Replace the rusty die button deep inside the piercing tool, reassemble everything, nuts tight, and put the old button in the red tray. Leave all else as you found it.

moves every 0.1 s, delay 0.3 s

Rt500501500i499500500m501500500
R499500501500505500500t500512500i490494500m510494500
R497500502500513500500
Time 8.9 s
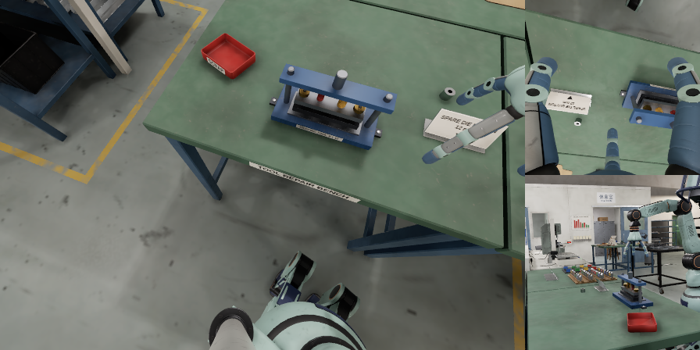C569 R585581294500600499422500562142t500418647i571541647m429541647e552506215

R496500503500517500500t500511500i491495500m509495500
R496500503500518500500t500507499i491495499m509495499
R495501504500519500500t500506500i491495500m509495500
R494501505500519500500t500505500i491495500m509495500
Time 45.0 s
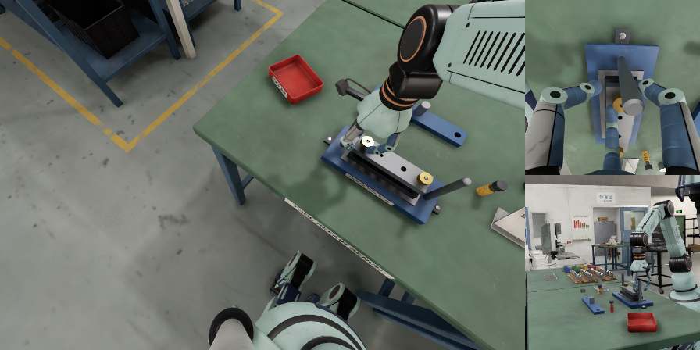C569 R556616314500600498592501539039t500476646i523515647m472511647e553513236

R503500465m504500499
R482501469t500512497
R468500498m499500500
R470501521t500502499i495493498
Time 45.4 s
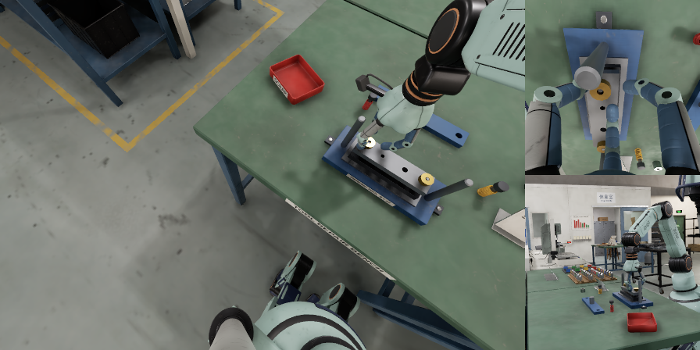C569 R566616311499600499592501539036t500471648i522512646m480512646e555513235

R492501518i496484498
R518500505500501500500t500499501i497494499
R520500500500510500500i500498500m504502500
R508500500500519500500t500499500m504503500
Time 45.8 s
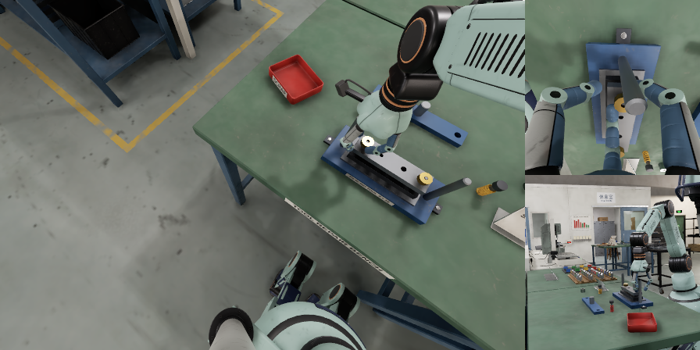C569 R556616313500600499592501539036t500476646i522516647m476512647e553513235

R500500500500523500500m501501500
R500500500500522500500
R501500500500513500500
hold
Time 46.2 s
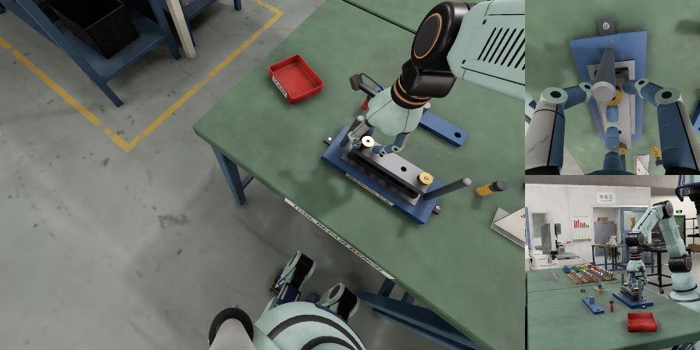C569 R562616314500600499598501521033t500475647i521512646m479513647e554513237

hold
Rt500504500i496498500m504497500
R500500500500500500500
Rt500504500i496498500m504497500
Rt500501500i499500500m501499500
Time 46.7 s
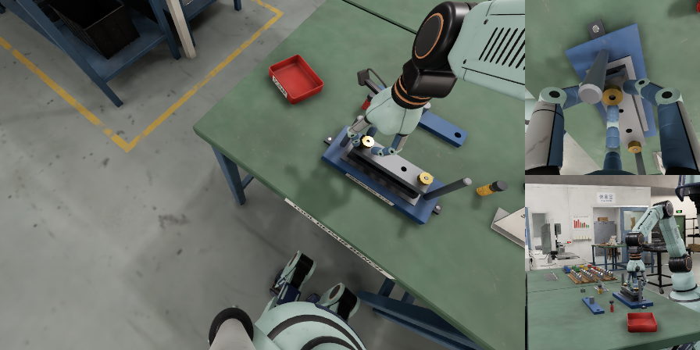C569 R562616314499600499600501505034t500475646i521512646m479513647e554514237

Rt500505498i493496497m507496497
Rt500511495i485492492m515491492
Rt500517492i478487487m523487486
Rt500517492i478487486m523487486
R500500500500497500500m522487486
R500499500500480500500m521487486
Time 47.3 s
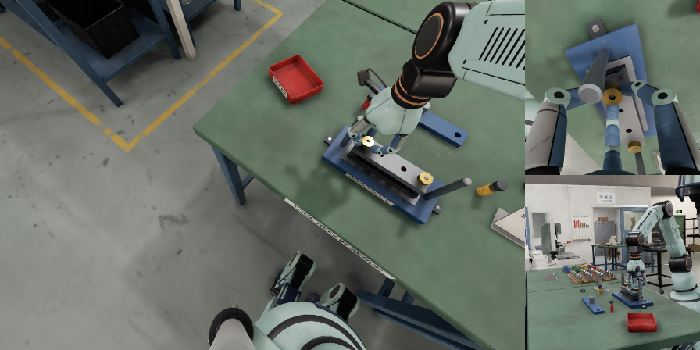C569 R562616314499600499600501505022t500481645i516510646m484510646e554514237

R500499500500465500500
R500498500500471500500i480487487
R500497500500483500500
R500495500500489500500
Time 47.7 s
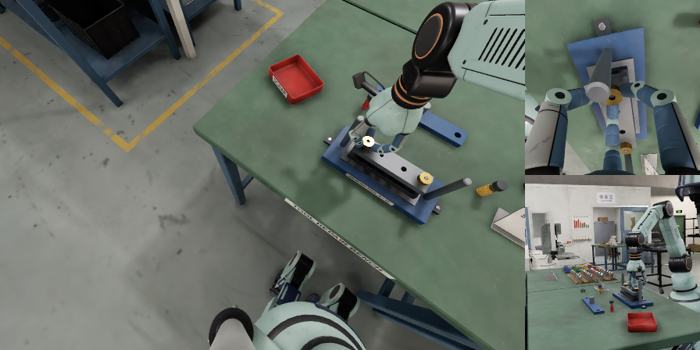C569 R562616314500600499597501525020t500481645i515510645m485509646e554514237

R500493500500492500500
R499489500501495500500
R499486500
R499488499
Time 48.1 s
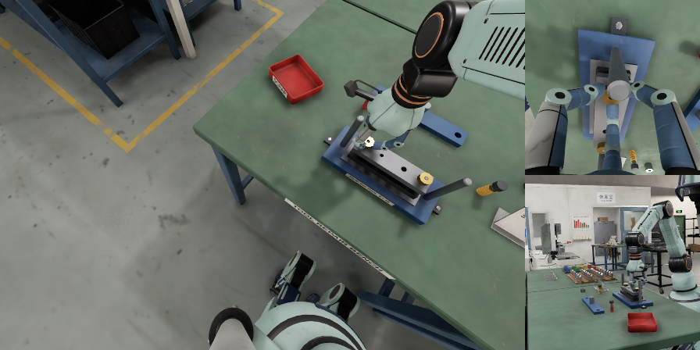C569 R562616313500600498587501550021t500481646i515509645m485509646e554514237

Rt500511494i483489489m518488488
Rt500489506i510507507m490506507
hold
Rt500491505
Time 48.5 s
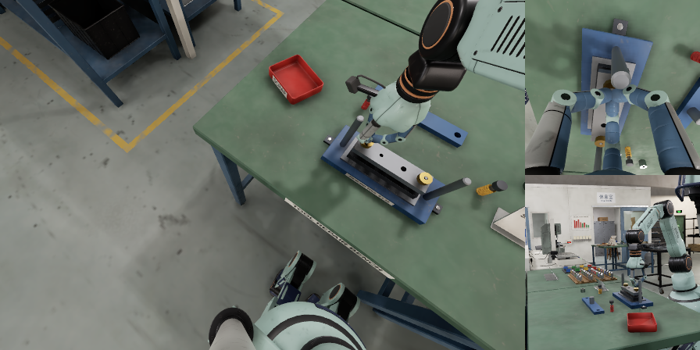C569 R562612314500600500585500552000t500492641i506502640m494503640e554513235

Rm495503502
hold
hold
hold
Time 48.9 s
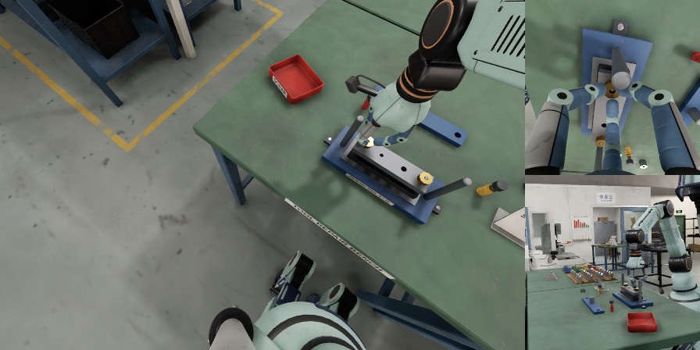C569 R562612314500600499585501552019t500482646i515509646m485508647e554513235

Rt500495500i505503500m495503500
Rt500492500i508504500m492505500
Rt500492500
hold
Rm498501500
hold
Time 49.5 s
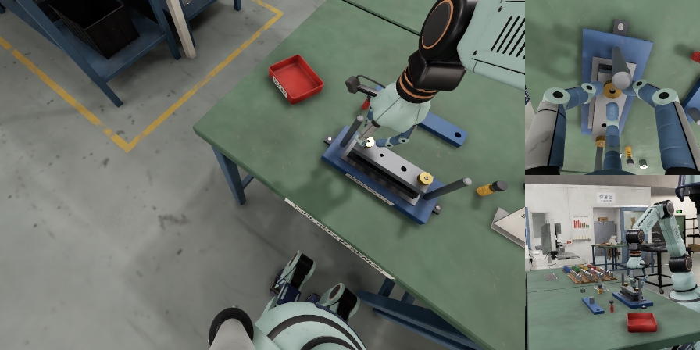C569 R562612314500600499585501552031t500476647i520512647m480512647e554513235

R500501500500501500500
R500505500500506500500
R500510500500510500500t500501500i498499500m502499500
R500510500500509500500i499500500m501499500
R501506503500506500500
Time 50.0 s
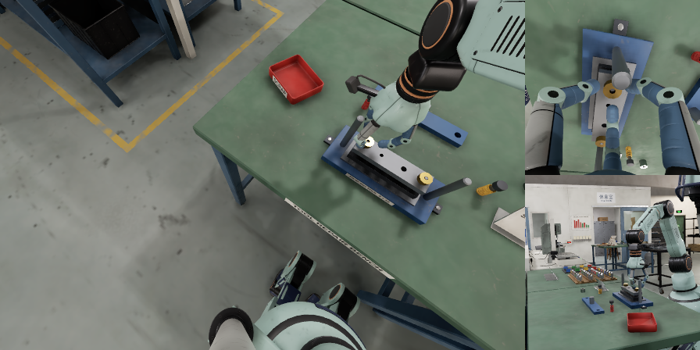C569 R562613314500600499586501551038t500473647i523513647m477514647e554513235

R502503514500504500500t500505499i494497498m505497498
R505501522t500501500i499500500m501500500
R515500503
R520500477i502501501
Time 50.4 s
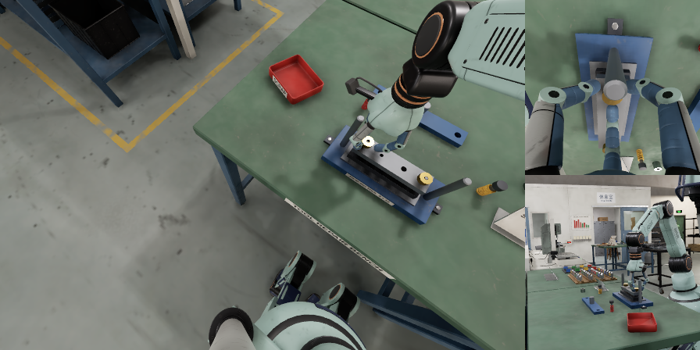C569 R562616314500600499591501540036t500474647i522513647m478513647e554514237

R503500463
R481500469t500512497
R468500499
R470501523t500501500i496494498
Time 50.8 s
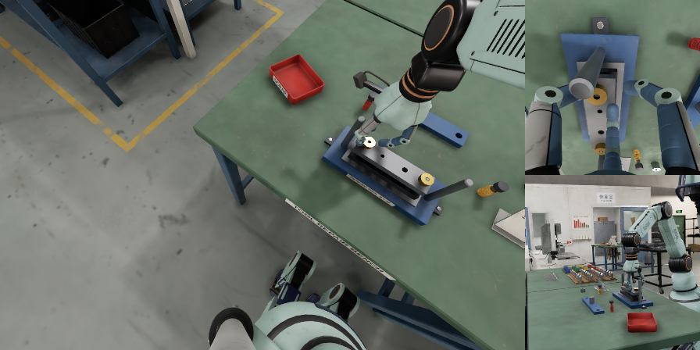C569 R566616315499600499592501539040t500465649i521512647m479512646e556514237

R493501532i496486498
R522500528i498493499
R535500505i501496500m512505499
R528501479i501499500m514503497
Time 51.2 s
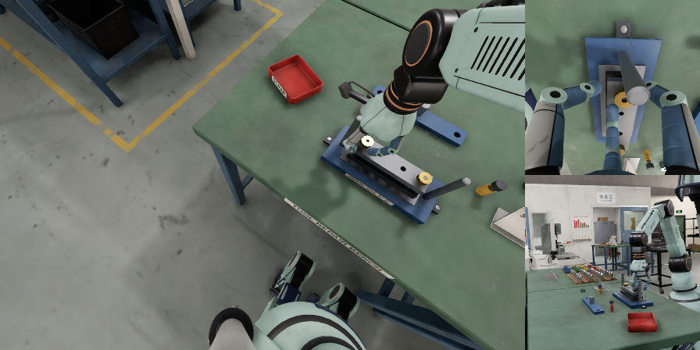C569 R556616314500600499592500539038t500476646i522516647m472511648e553514239

R502500465i501500500m504500499
R481500471t500512497m500499500
R469500499
R470501523t500501499i498494499
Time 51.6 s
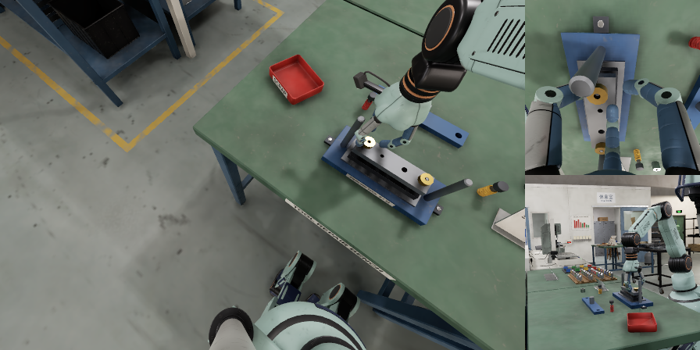C569 R566616314499600499592501539041t500464649i521512647m478513647e556514237

R493501533i500485499
R522500528i499491499
R534500505t500499501i500496500m511505499
R530500481i501499500m517509498
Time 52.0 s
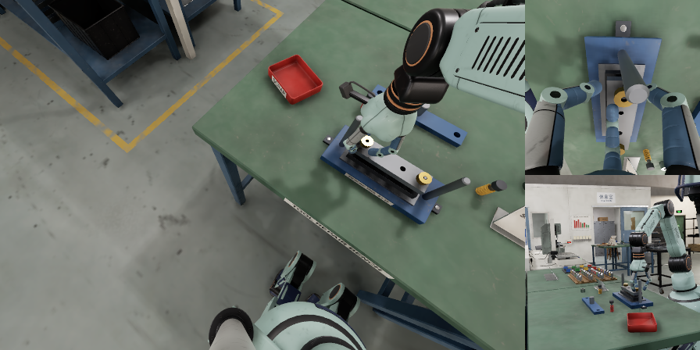C569 R557616313500600499592500539037t500476646i522519647m477512647e553513236

R503500466m506502498
R481500467t500513497m501501500
R469500497t500507498
R471501521t500502499i495493498
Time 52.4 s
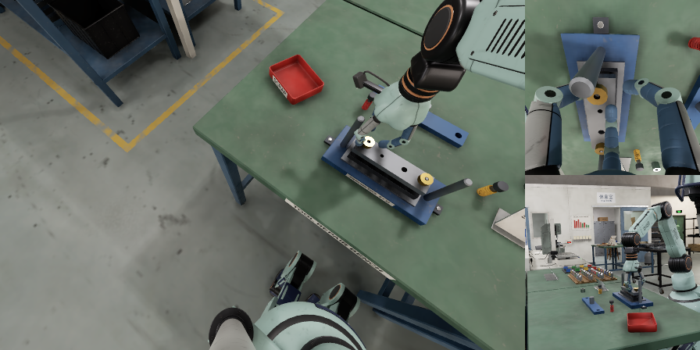C569 R567616313499600499592501538039t500466649i521512647m479512647e555513234

R492501519i497483499
R517500505499501500500i498491499
R520499500500509500500t500499500i500496500m504502499
R508500500500518500500i501499500m503502499
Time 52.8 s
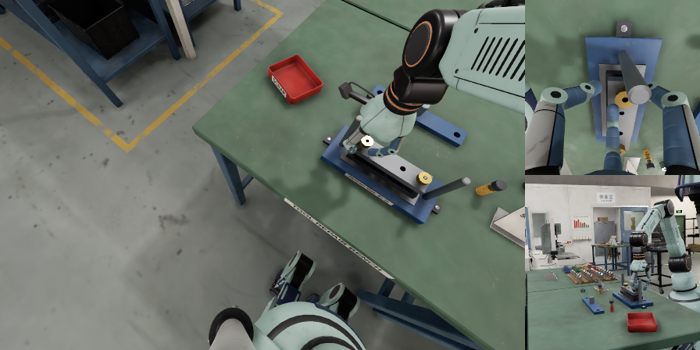C569 R556616312500600499592500539037t500476646i523519647m478513647e553513236

R500500500500523500500i501501500
R500500500500522500500
R501500500500514500500
Rm499500500
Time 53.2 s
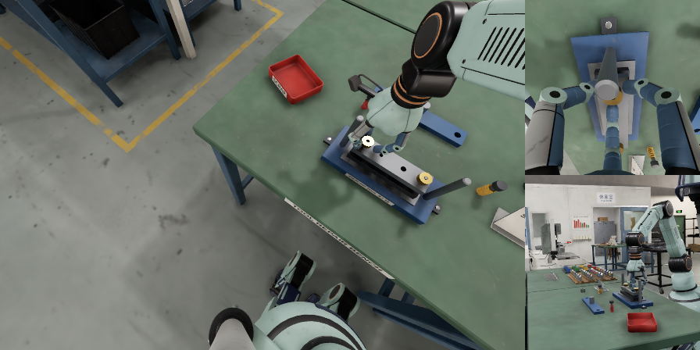C569 R562616314500600498597501526033t500475646i521511646m478513647e554514237

hold
Rt500504500i496498500m503497500
hold
Rt500504500
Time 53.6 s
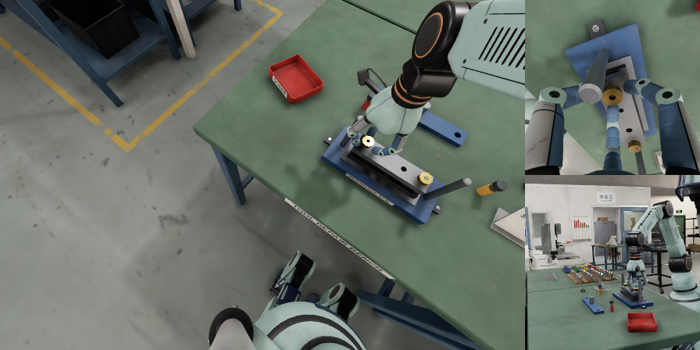C569 R562616314500600498600501504034t500475646i522512646m479513646e554514237

Ri499499500
Rt500505498i493496497m507496497
Rt500511495i486492493m514492493
R500500500500497500500t500508497i489494495m510495495
R500500500500480500500t500509496i488493494m511494494
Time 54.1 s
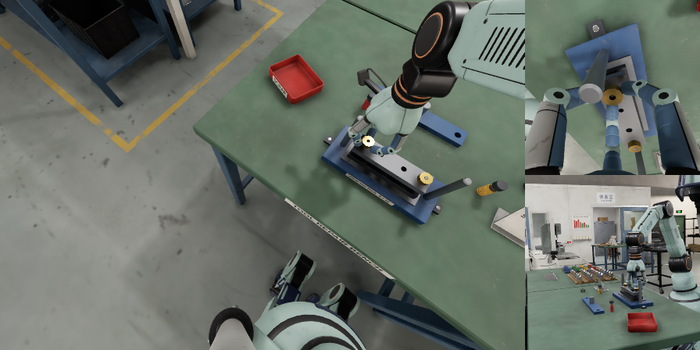C569 R562616314500600498600500504026t500479646i518511647m482510646e554514237

R500500500500465500500t500511496i486492493m514493493
R500499500500470500500t500512495i486490492m515493492
R500497500500483500500i488488492m516496493
R500495500500489500500t500512494i487485490m519497491
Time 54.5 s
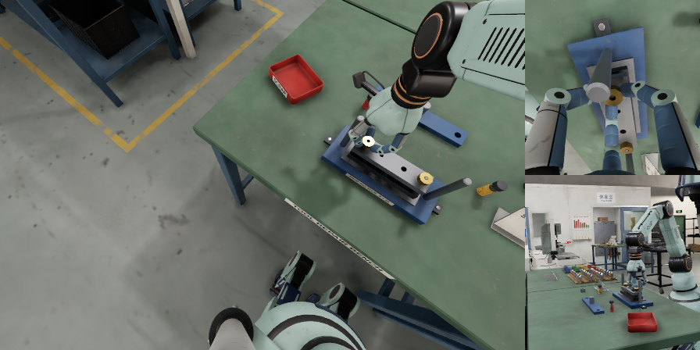C569 R562616314500600498597501525022t500481646i515511646m483507645e554514237

R500493500500491500500t500514492i485482488m522497489
R500490500t500516491i483481486m525496487
R500489500t500516492m523496488
R500494500t500513494i482485488m517496492
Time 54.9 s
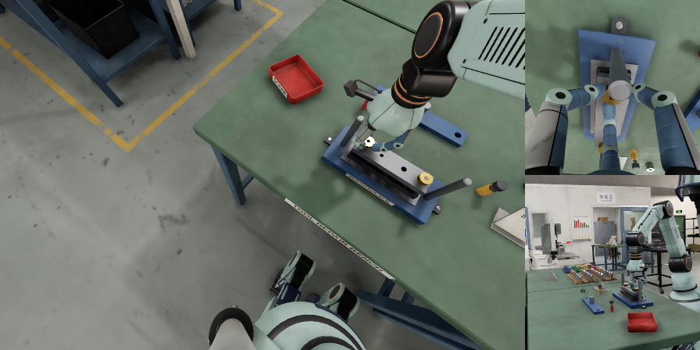C569 R562616313500600498587501549021t500482645i514513645m483505645e554513237

Rt500510496i484488491m511498495
Ri482489491m510497496
Ri481488490
R500498500
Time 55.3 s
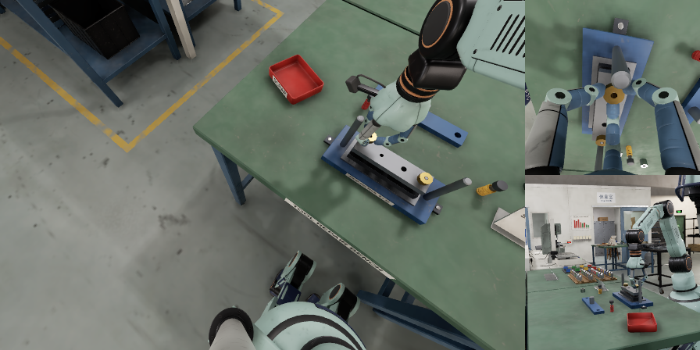C569 R562612314500600498586501551020t500482645i519509646m488508644e554513235

R500485500
R498470500500502500500
R491462499500503500500
R481461497500503500500
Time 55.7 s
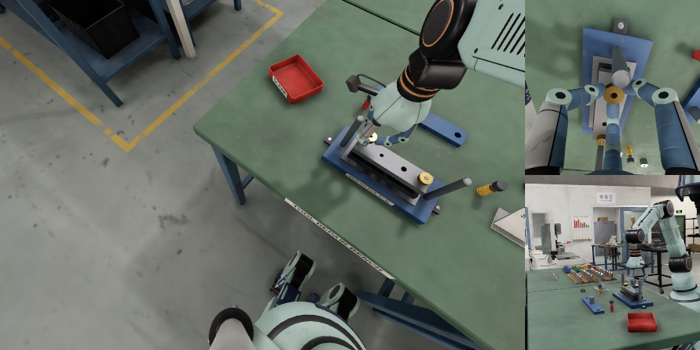C569 R562611313500600498586501551021t500482645i519509646m487508645e554513235

R468477494500502500500t500512494i479487487m513495493
R457495493500502501500t500514493i476486485m515494491
R456513493500503501500t500516492i474484483m517493490
R460524493500503500500
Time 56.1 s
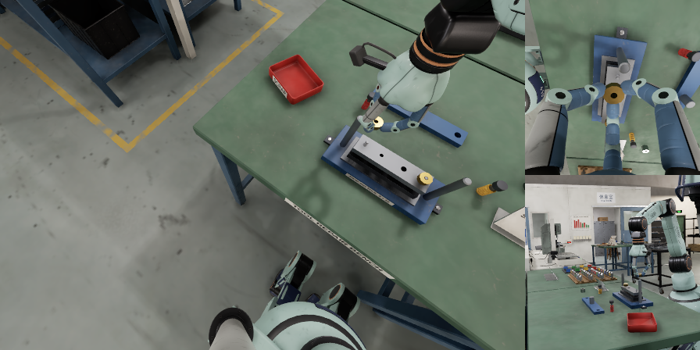C569 R553595312500600499588500548021t500482645i519509646m487508645e551510228

R467535494500503500500t501515492
R475542496500502501500t501515492i475485484
R484546498500502501500
R489548498500503501500
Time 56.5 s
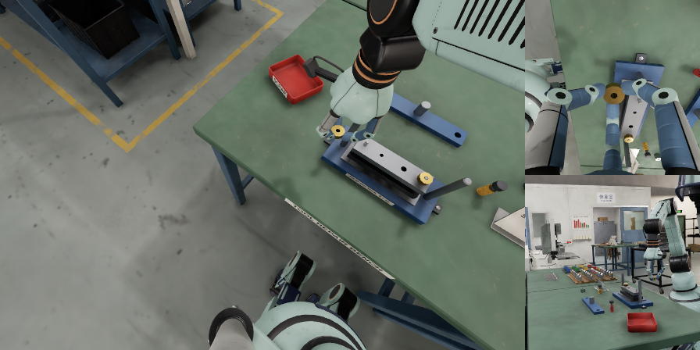C569 R537603309501600499590500545020t500482645i519510646m487508644e549509228

R494542499500503501500
R498536499500502500500
R500526500
R500516500
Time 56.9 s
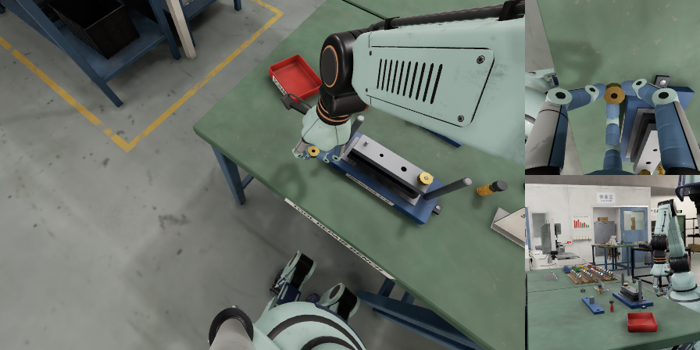C569 R531623308500600498591501541020t500483645i519510646m487508644e547512236

R500509500t501512494i478486486m514496493
R500505500t501507497i486490492m507499497
R500502500t500502499i495497498m503499499
Rt500499500i501500500m499500500
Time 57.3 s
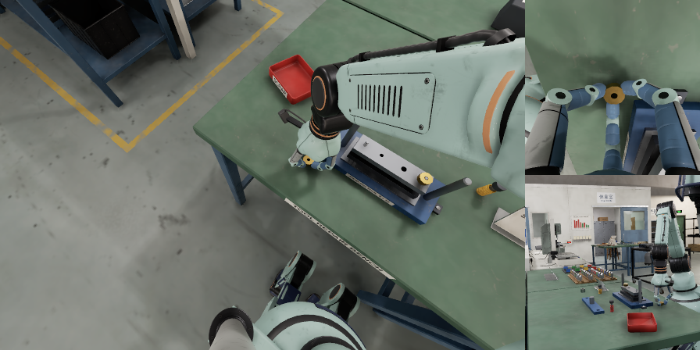C569 R530633308500600498592501540020t500483645i519510646m487508644e546516243

Rt500497500i503502500m498501500
Rt500496500i504502500m496503500
Rm497502500
hold
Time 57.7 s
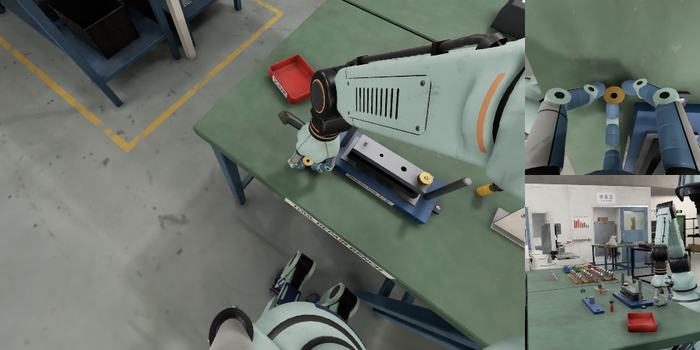C569 R530634308500600498592501540023t500481645i520511647m485508645e546516243

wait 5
R500500501
hold
Rt500499500m497502500
Rt500498500
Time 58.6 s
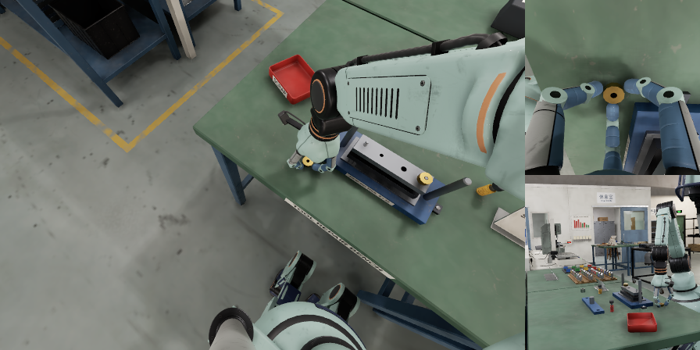C569 R530634308500600498592501540030t500477645i523512646m482510645e546516243

hold
R500497500
R501483500500498500500
R502467499500495500500t500499501i500501500m499501501
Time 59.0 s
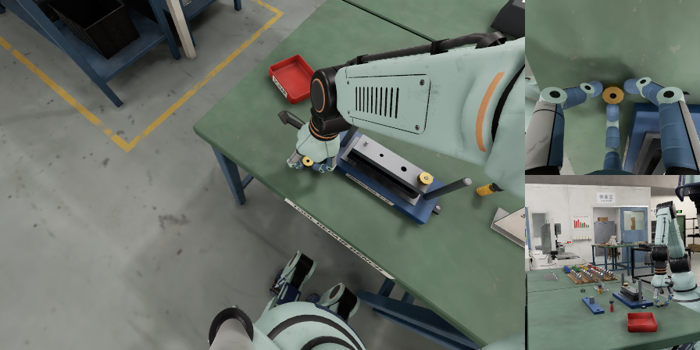C569 R530634308500600498592501540032t500476645i523513646m481512645e546516244

R505456498500494500500t500498501m498501501
R509449497500494500500
R515450495500494500500m498501501
R520452495500494500500
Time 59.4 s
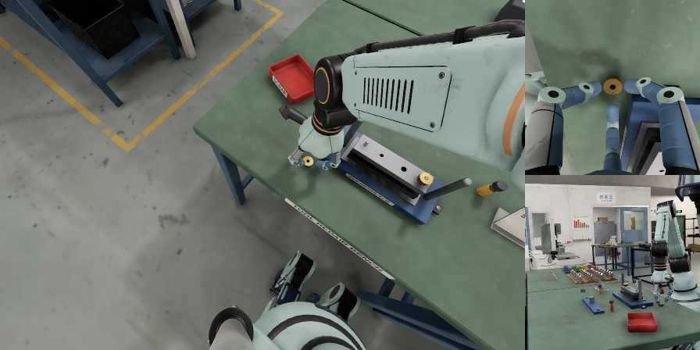C569 R531626308500600499590501543034t500475645i523513646m479512645e547514239

R526455493499494500500
R531460491499494500500
R537464490500494500500
R542469488500494499500
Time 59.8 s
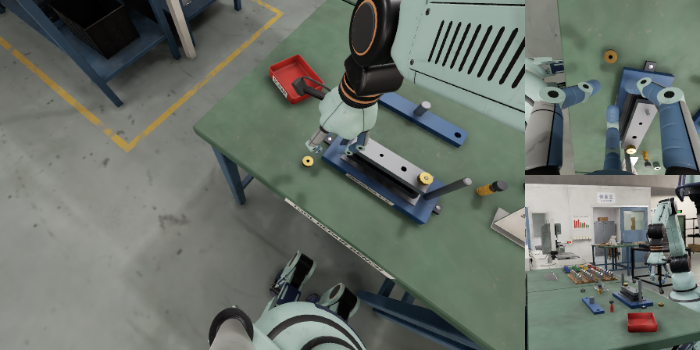C569 R537604307500600499586500551037t500474646i523513646m477514646e549509227

R546475487499495499500
R547482487499495499500
R550486487500494499500
R550491486500494499500
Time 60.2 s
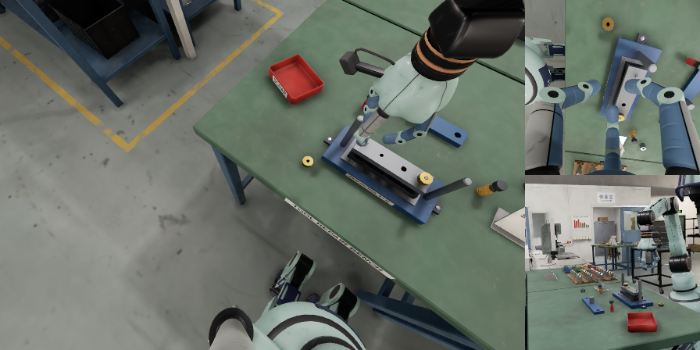C569 R553588302499600499581501559037t500474646i523513646m477514646e551507217

R552494485499494499500
R549501486499494499500
R534521491500494499500
R517541496500494499500
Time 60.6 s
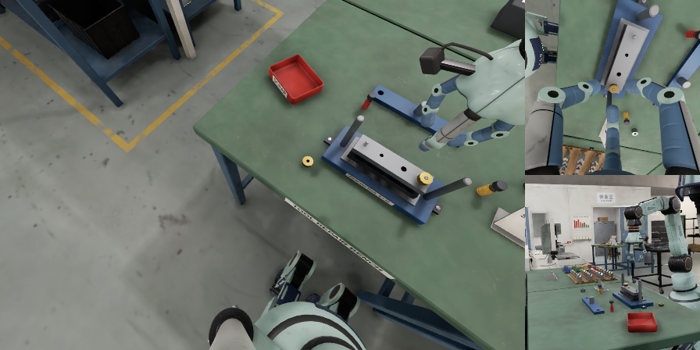C569 R574581296499600499575501566037t500474646i523513646m477514646e551506213

R506552499499494499500
R502553500500494499500
R501547500500494500500
R500536500500494500500
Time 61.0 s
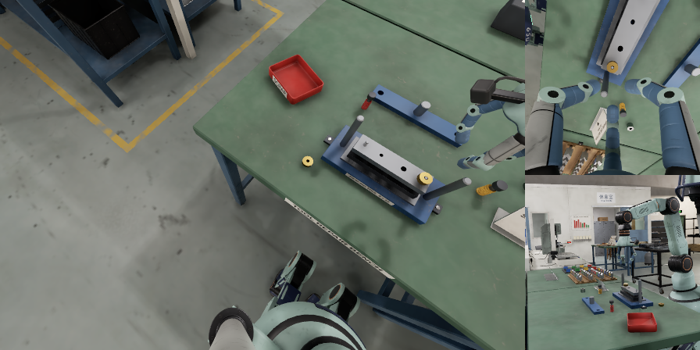C569 R590589292499600499569501573037t500474646i523513646m477514646e552507216

R499521500
hold
hold
hold
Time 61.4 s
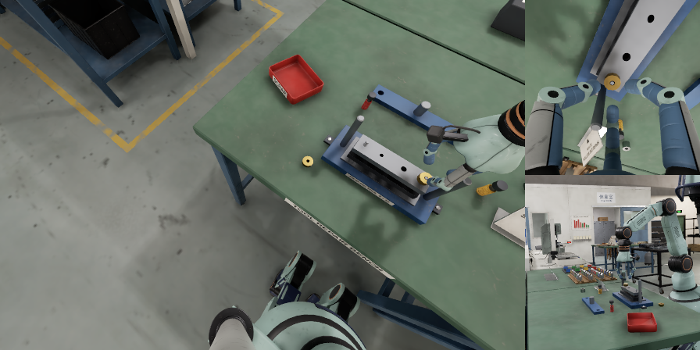C569 R590611292499600498561502579037t500474646i523513646m477514646e556509223

R501508500
R501515500
R500515500
R500509500
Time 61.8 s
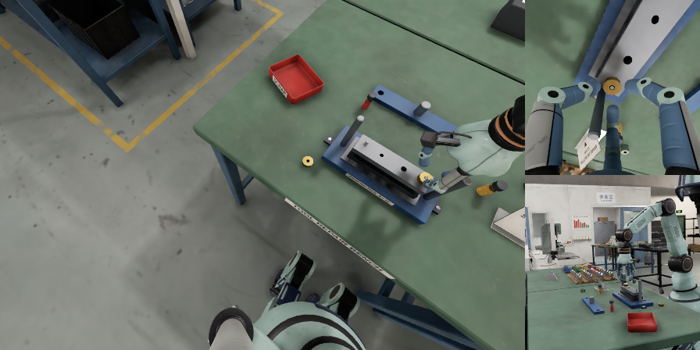C569 R590611292500600499561501579037t500474646i523513646m477514646e556509223

R500504500
hold
hold
Rt500504500i496498500m504497500
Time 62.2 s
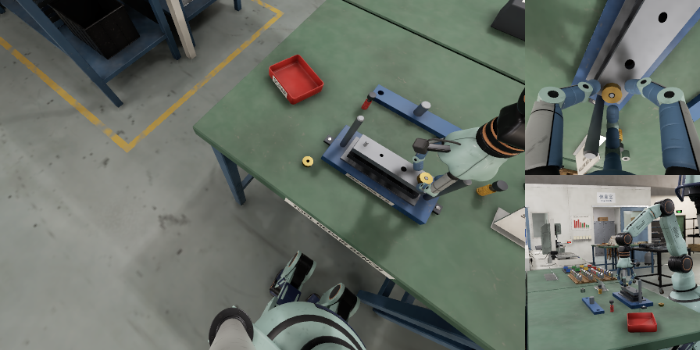C569 R590617292500600499561501579037t500474646i523513646m477514646e557510225

hold
Rt500504500i496498500
Rt500504500i496498500m504498500
Rt500504500i496498500m504498500
Rt500507497i491495496m509495496
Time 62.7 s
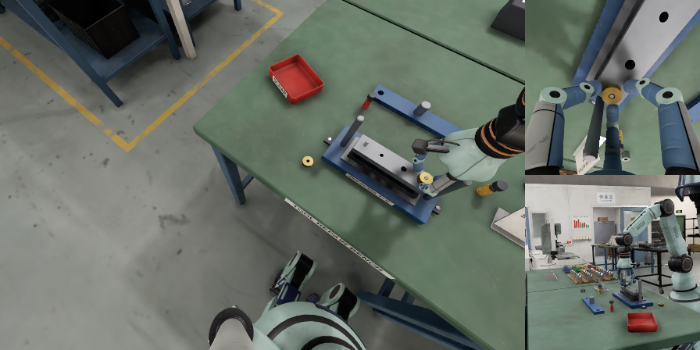C569 R590617292500600499561501579032t500476646i521512646m479512647e557510225

Rt500516492i480488488m520488488
Rt500521488i475485482m525485482
R500500500500497500500t500521489m525485483
R500499500500481500500t500523487i473484480m528485480
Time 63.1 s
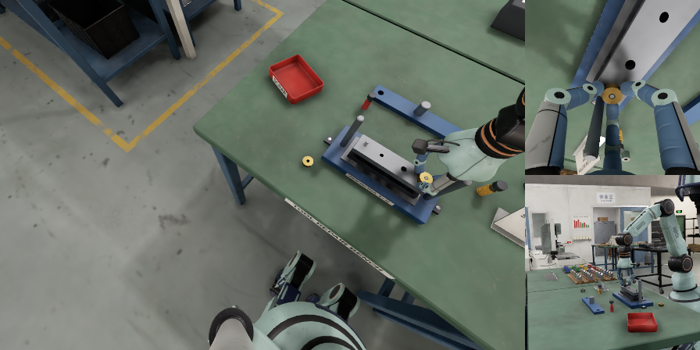C569 R590617292500600499561501579024t500479647i517510646m483510646e557510225

R500499500500464500500t500525486i471483478m530484478
R500499500500457500500t500525485i471482477m531485477
R500499500500456500500
R500499500500455500500t500524486i472481478
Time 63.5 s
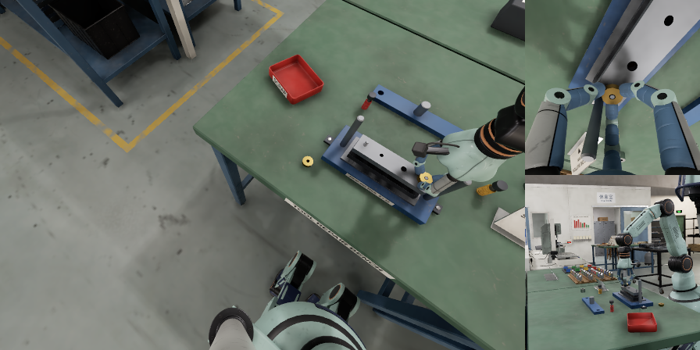C569 R590617291500600498545502590020t500481645i515510645m484507645e557510225

R500499501500459501500
R500499501500474501500
R500499500500491500500
Ri472480477m531487477
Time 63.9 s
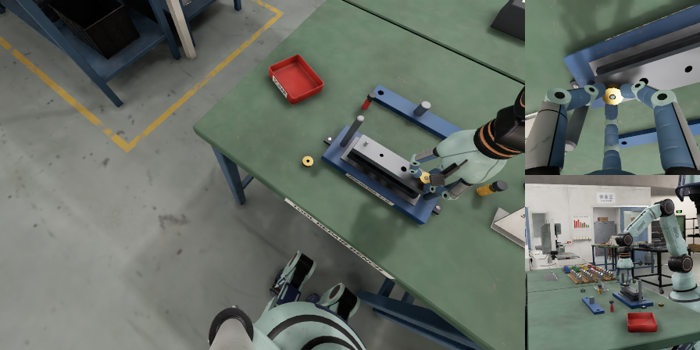C569 R590617291500600499488501599020t500482645i515511645m484507645e557510225

hold
hold
hold
hold
